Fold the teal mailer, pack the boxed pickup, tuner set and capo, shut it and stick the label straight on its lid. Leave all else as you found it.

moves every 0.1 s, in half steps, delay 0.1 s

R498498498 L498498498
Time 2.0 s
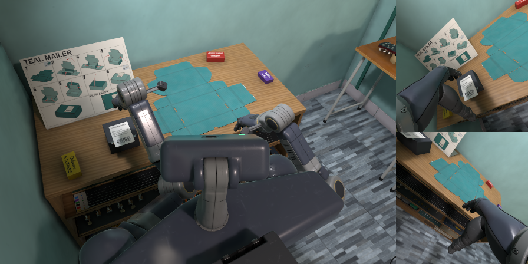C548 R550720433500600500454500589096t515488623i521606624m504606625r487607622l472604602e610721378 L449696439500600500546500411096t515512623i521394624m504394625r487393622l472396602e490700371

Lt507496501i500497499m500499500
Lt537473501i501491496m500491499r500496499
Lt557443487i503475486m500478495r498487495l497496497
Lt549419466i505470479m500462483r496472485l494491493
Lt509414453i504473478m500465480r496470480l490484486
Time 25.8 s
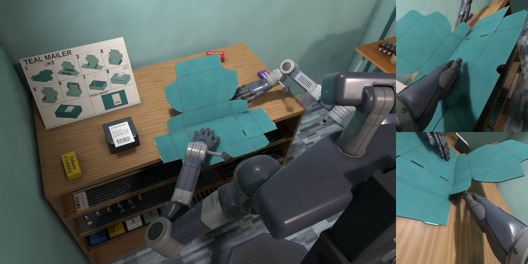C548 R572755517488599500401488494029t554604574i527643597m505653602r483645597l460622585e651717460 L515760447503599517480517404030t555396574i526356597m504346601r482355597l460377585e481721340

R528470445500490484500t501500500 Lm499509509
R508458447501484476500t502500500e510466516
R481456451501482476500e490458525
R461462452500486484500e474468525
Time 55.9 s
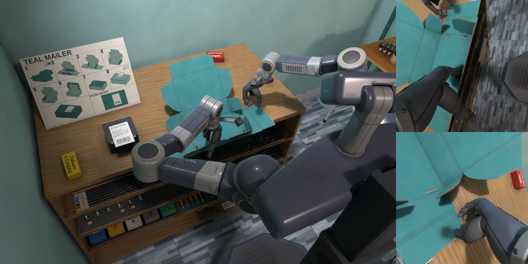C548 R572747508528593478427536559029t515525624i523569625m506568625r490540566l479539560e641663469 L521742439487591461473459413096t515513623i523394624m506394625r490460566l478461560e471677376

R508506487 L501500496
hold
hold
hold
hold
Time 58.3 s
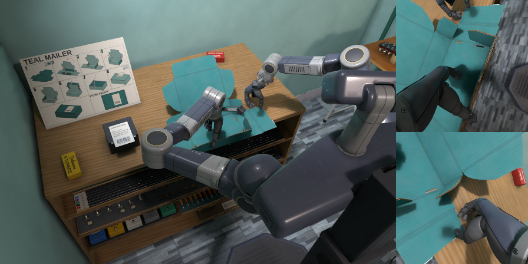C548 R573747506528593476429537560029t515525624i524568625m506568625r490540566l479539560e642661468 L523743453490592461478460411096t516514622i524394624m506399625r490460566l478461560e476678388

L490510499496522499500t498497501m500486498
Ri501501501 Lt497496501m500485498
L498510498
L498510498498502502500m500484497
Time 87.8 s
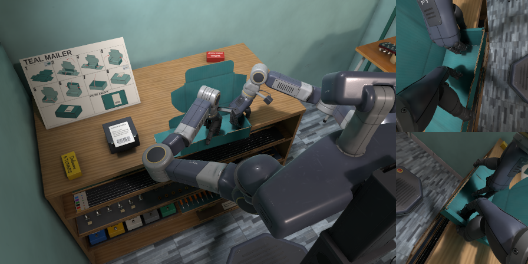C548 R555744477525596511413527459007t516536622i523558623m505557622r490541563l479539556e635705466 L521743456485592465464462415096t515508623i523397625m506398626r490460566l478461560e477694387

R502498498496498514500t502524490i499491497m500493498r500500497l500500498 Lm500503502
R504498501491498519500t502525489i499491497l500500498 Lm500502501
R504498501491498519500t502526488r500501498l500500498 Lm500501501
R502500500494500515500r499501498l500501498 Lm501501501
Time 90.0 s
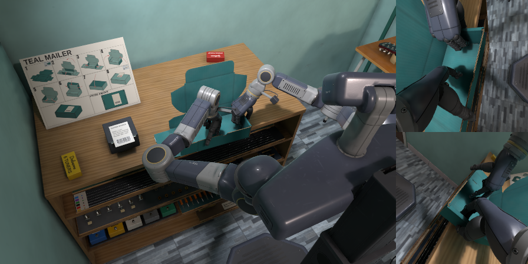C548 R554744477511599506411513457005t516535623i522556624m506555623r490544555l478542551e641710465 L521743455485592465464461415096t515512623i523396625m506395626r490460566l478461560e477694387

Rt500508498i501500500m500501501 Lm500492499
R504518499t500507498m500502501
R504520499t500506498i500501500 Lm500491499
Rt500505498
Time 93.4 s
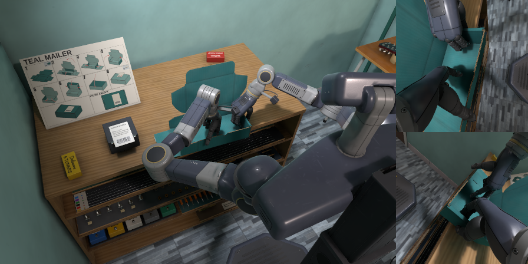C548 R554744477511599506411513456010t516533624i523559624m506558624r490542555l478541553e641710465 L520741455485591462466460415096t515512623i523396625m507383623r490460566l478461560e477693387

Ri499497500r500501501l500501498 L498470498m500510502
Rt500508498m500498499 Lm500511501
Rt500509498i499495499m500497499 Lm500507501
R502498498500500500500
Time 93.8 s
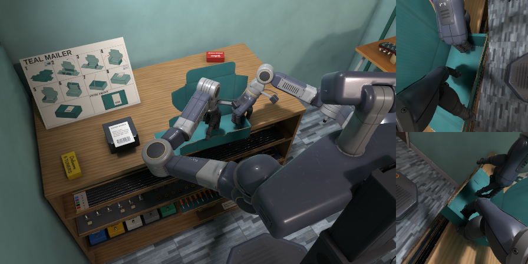C548 R555744477513599506412514455007t516535624i523558625m506556624r490543556l478542552e640709465 L520736455485591461467458416096t515512623i523396625m507392625r490460566l478461560e477690389

Rt500509497
R500500498t500510497i500494498m500497499l500500499 L498490498502500500500
Rr500500499 L494470497
R502502498 L483452493502502500500
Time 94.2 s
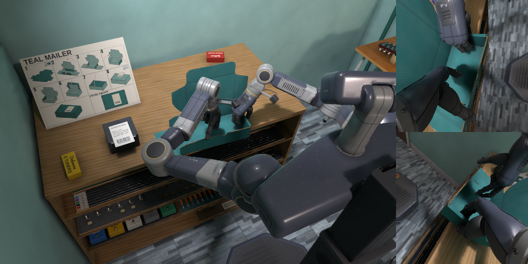C548 R555744477513599507412514455006t516536624i524558625m506556624r490543556l478542551e640709465 L520734455485591461467459415096t515512623i523396625m506393625r490460566l478461560e477690388

R502502498 L467442489502506500500
L467452489500508500500
L483476493
hold
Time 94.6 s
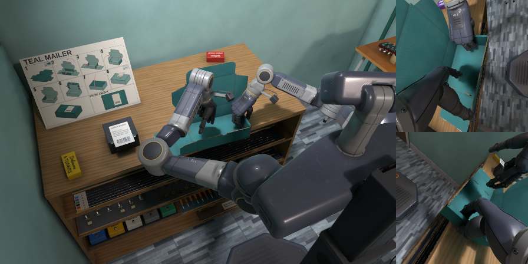C548 R555744477513599507412514455006t516536624i524557625m507556624r490543555l478542551e640709465 L513723453484591463463459416096t515512623i523396625m506393625r490460566l478461560e475685386

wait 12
Rt501510497
hold
hold
hold
L502498498
hold
hold
hold
hold
hold
hold
hold
hold
R501500504500488500500 L481472493500504500500e494482489
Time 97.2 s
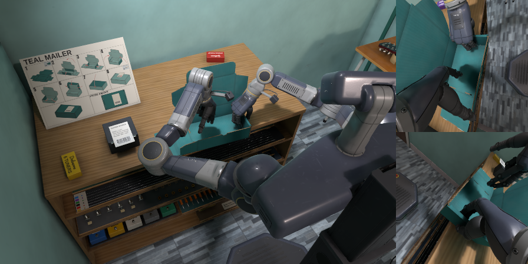C548 R555744477513599507412514455006t516536624i524557625m507556624r490543555l478542551e640709465 L513723453484591462463459417096t515512623i523396625m506393625r490460566l478461560e475685386

R501500508500480500500 L463450489500508500500
R499500508500486500500 L475462490502506500500
Ri498493498m500499500
R502500500 L500498498
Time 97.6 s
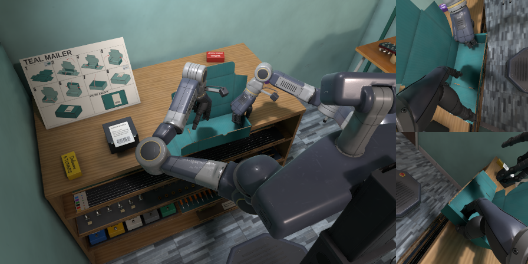C548 R555744478512599507416514448006t517536624i524558625m506555624r490543555l478542551e638708465 L508717452482591463460459418096t515512623i523396625m506393625r490460566l478461560e474681383

hold
hold
hold
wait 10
R502500498500492500500
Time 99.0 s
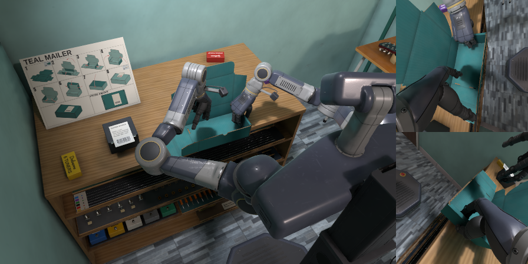C548 R555744478512599507416514447006t517536624i523558625m507556624r490543555l478542551e638708465 L508716452482591464460460418096t515512623i523396625m506393625r490460566l478461560e474681383

R504500499500486500500
R504500499500490500500
hold
hold
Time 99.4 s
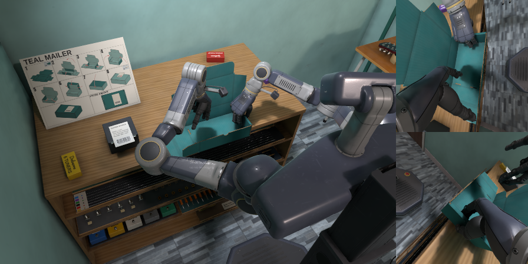C548 R555744478511599508420514442006t517536624i523558625m507555624r490543555l478542551e637708466 L508716452482591464460460418096t515512623i523396625m506393625r490460566l478461560e474681383

Rt499510497
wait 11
Rt498510497
hold
hold
hold
hold
hold
hold
hold
hold
hold
hold
L461506492507506495500t500494502i500502501m500503500
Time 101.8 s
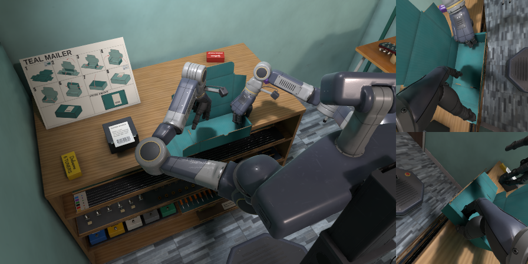C548 R555744478511599508420514442006t516536624i523558625m507555624r490543555l478542551e637708466 L508716452482591464460460418096t515512623i523396625m506393625r490460566l478461560e474681383

Rt499517494i499489496m499496499r500499501l501500501 L419512484516512490500t500484502i500511501m500511500
R500500498500502502500t501527488i498484493m499491496 L402514480520512487500t500484501i500511500m500512500e480538428
R501500496500504502500t501528487 L404514482520514487500i501510499m500512500
R503500496500504502500t501529487i496483493m499491496r500501500 L405518486522514489500t500491499i501509499m500512500
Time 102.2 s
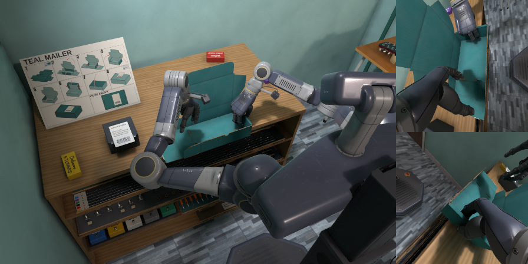C548 R555744478511599508419513442005t516536624i524557625m506554624r490543556l478541551e638708465 L494719450486596474452470417079t515498625i523406626m506403625r490460566l478461560e470687372

R504500499500504502500 L408524495522514489500t500487500i500512500m500512500
R504500499498506502500 L415532512520514487500t500486500i500513500m500512500
R502500500498506502500 L425540530520514485500t500489500i500512500m500512500e508526515
R502500500498504502500 L441548548520514485500t500491500i500512500m500512500e512522540
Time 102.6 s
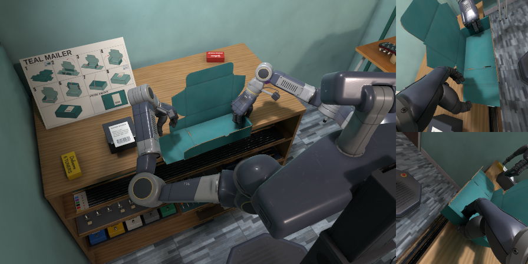C548 R555744478510599507417512445004t515537624i522557625m505554624r490544556l478541551e639709465 L474724450494599491441489420050t515484625i524420625m506418625r490460566l478461560e470696364

R504500499500504502500 L457550562520514487500t500500499i500501500m500501500e517516561
R504500499500504502500 L474552567518514486500t501489498i499505499m500505498r500500498l501499498e523510576
L488546569518514484500t500498500i500503500m500505500r500500501l501500500e530500585
L521536566518514484500m500504500r500500501
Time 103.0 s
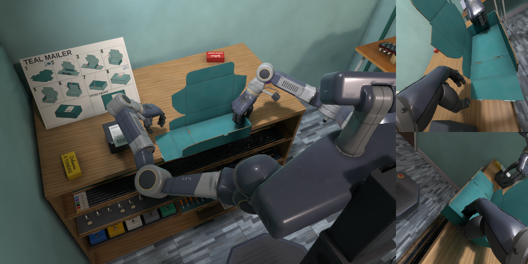C548 R555744478509599506415511448004t515536624i522557625m505554624r490544556l478541551e640710465 L463736463507600506433509426034t515477624i524428625m506426625r490460565l479461559e474700376

L550524560518514486500t499500500i500501500r500500501
L541514536511508492500t501487497i499506499m500505498r500500498l500499498
L517504510t500499500i500501500m500501500r499500500l500499500
L504498499t500495499i500503499m500504499r500500498l500500498
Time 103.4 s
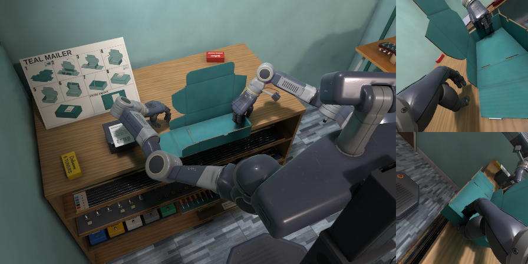C548 R555744478509599506415511448004t515537624i522557625m505554624r490544556l478541551e640710465 L469742476518597516428524435023t515471623i523433625m506432624r490460566l479461559e480702389

Lt499507502i501497501m500498502r500500501l500500501
Lm500498501
Li500497501l500500501
hold
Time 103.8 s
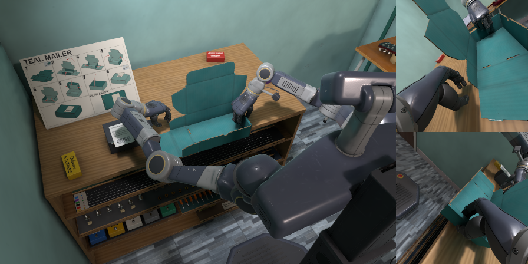C548 R555744478509599506415511448004t515536624i522557625m505554624r490544556l478541551e640710465 L469742476518597516428524435025t515472624i524433625m506432625r490460566l479461559e480702388

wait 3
L504496499
hold
L504496499
hold
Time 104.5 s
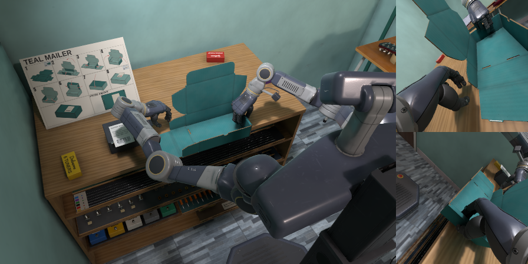C548 R555744478509599506415511448004t515536624i522557625m505554624r490544556l478541551e640710465 L470742476518597516428524435028t515474625i524432626m506431625r490460566l478461560e480702388

hold
R505500497500496500500
R505500495500494500500
R505500495500492500500
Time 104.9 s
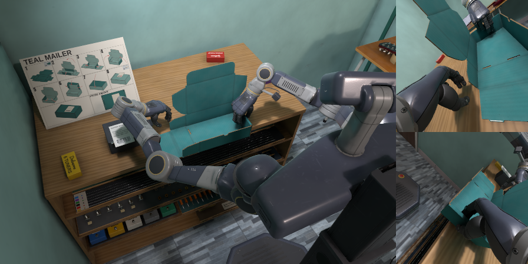C548 R555744478509599506416511446004t515537624i522557625m505554624r490544556l478541551e640710465 L470742476518597516428524435028t515474625i524432626m506431625r490460566l478461560e480702388

R505500493500492502500
R505500495t501529487i499483492l500500499
hold
hold
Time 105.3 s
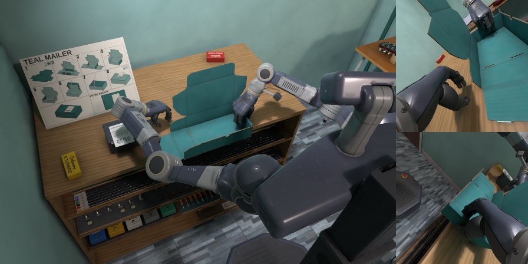C548 R556744477508599506418510443004t515536624i524557625m505554624r490544556l478542551e640710465 L470742476518597516428524435028t515474625i524432626m506431625r490460566l478461560e480702388

Ri496485493
Rt500523491i497489496m500494497
Rt500508498i499496499m500498499
Rt500499500i501501500m500501500
Rt500498500i501502500m500502500
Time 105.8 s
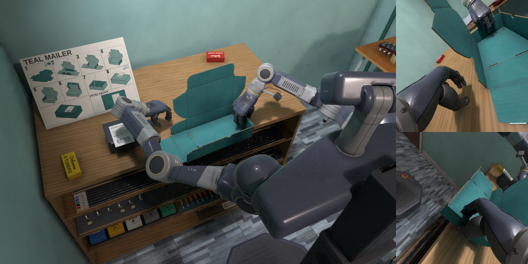C548 R556744477508599506418510443005t515536624i524557625m505554625r490544556l478541551e640710465 L470742476518597516428524435028t515474625i524432626m506431625r490460566l478461560e480702388

Rt500497500i501503500m500503500
Rt500497500i500504500m500504500
Rt500489500i500513500m500513501r500497503l501498502
Rt500482500i499517500m500520501r500498504l501498505
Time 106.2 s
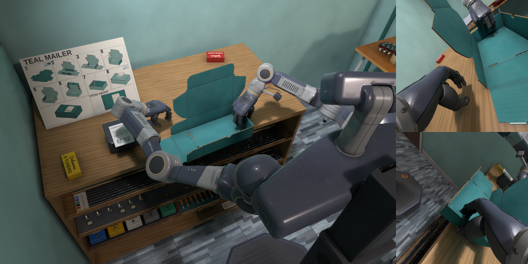C548 R556744477508599506418510443014t516531625i525561625m505559625r490544556l478541551e640710465 L470742476518597516428524435028t515474625i524432626m506431625r490460566l478461560e480702388

Rt500477499i499521500m501525500r500499508l500499504
Rt500481500i499519500m501520500r500499508l500500506
Rm501512500r500499507
R504506501498500498500r500498510l501500504
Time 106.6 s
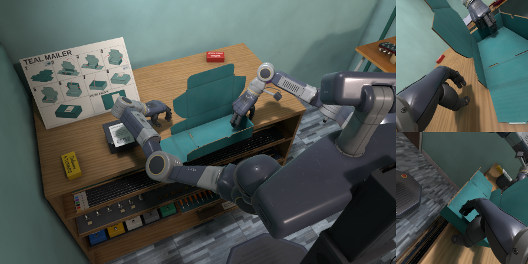C548 R556743477508599507418510443065t516507625i524586625m506586625r490541561l478539557e640710465 L470742476518597516428524435028t515474625i524432626m506431625r490460566l478461560e480702388

Rr500500508
Rr500500503
Rr500501498
R503492496 L503498496
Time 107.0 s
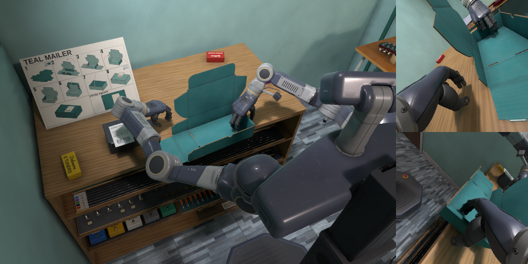C548 R556744477509599506419511443070t515504625i524589625m506589626r490540570l479540560e640710465 L470742476518597516428524435028t515474625i524432626m506431625r490460566l478461560e480702388

R502488498r500500498
R500486500r500500498
R500484498
R502480498
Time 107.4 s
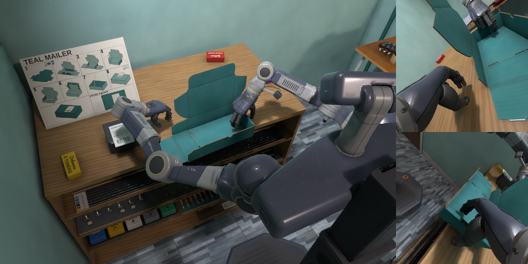C548 R556742477509599506418510443071t515504625i524589625m506589626r490541567l479540560e640709465 L470742476518597516428524435028t515474625i524432626m506431625r490460566l478461560e480702388

R502474498500502502500
R502464500497512508500e510490503
R500456502494522513500e520494501
R500452502492526515500
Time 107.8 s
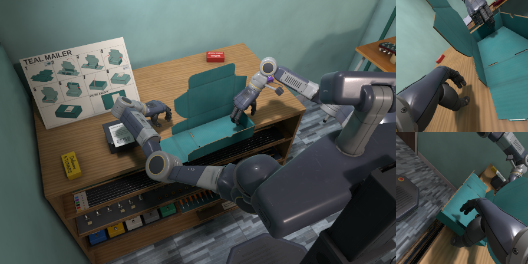C548 R556735477505600504415506448071t515504625i524589625m506589626r490541566l479540560e641707466 L470742476518597516428524435028t515474625i524432626m506431625r490460566l478461560e480702388

R494458499492524515500
R459478492497518508500
R423502485501512496500
R416528482501508492500
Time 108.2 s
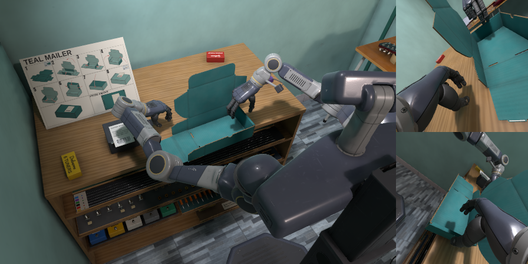C548 R549729476498600499407498462071t515504625i524589625m506589626r490541566l479540560e642707466 L470742476518597516428524435028t515474625i524432626m506431625r490460566l478461560e480702388

R431548486503504494500e446500496 L501500496
R465572491502502498500e475520490 L507498491500498500500
R492586497e498538484 L514498486
R504574499e506538485 L512498490500498500500
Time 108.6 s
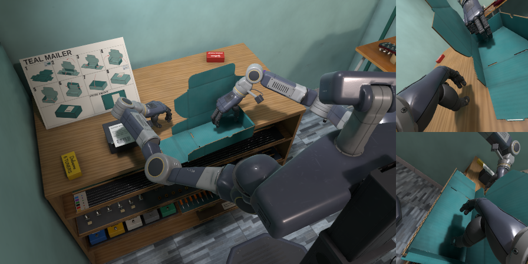C548 R536739474503600500406502465071t515504625i524589625m506589626r490541566l479540560e630708465 L470742475518597516429524434028t515474625i524432626m506431625r490460566l478461560e479703387

R504552499 L507500495
R502526500
R506524501m500502501
hold
